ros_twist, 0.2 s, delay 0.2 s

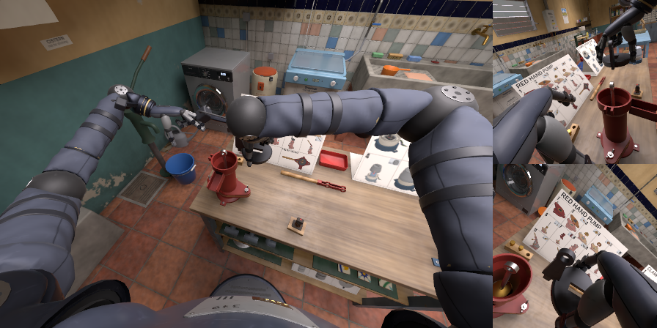R 483 9 290, 4 -2 -100, 97 -25 4, 85, tips 15 -1 125, 23 98 126, 6 99 125, -10 42 56, -22 42 51. L 570 253 259, -27 -45 -85, -46 84 -29, 96, tips 15 12 123, 24 -105 124, 6 -107 125, -10 -40 66, -21 -39 60. Base. Head 5 50. Camera 128 6 647, 64 5 -77, 8 -100 0

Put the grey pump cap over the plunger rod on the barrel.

right_twist: {linear: {x: 0.032, y: 0.172, z: 0.006}, angular: {x: 0.00, y: 0.00, z: 0.00}}
right_gripper: {position: 0.070}
right_thumb: {thumb_x: 0.000, thumb_y: 0.000, thumb_z: 0.000}
right_index: {index_x: 0.000, index_y: 0.000, index_z: 0.000}
right_middle: {middle_x: 0.000, middle_y: 0.000, middle_z: 0.000}
right_ring: {ring_x: 0.000, ring_y: 0.000, ring_z: 0.000}
right_little: {little_x: 0.000, little_y: 0.000, little_z: 0.000}
left_twist: {linear: {x: 0.000, y: 0.000, z: 0.000}, angular: {x: 0.00, y: 0.00, z: 0.00}}
left_gripper: {position: 0.096}
left_thumb: {thumb_x: 0.000, thumb_y: 0.000, thumb_z: 0.000}
left_index: {index_x: 0.000, index_y: 0.000, index_z: 0.000}
left_middle: {middle_x: 0.000, middle_y: 0.000, middle_z: 0.000}
left_ring: {ring_x: 0.000, ring_y: 0.000, ring_z: 0.000}
left_little: {little_x: 0.000, little_y: 0.000, little_z: 0.000}
cmd_vel: {linear: {x: 0.000, y: 0.000}, angular: {z: 0.00}}
head: {pan: 0.00, tilt: 0.00}
